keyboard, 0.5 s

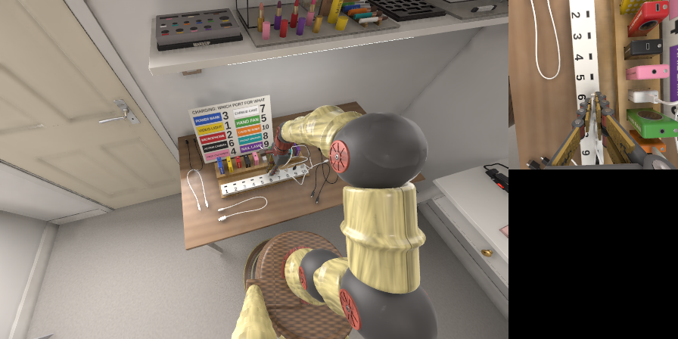R 90 751 433, -14 99 -4, -25 1 97, 7. Base. Camera 827, 0 86 51, 100 0 0

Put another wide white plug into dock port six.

> a1 f5 s1 x7
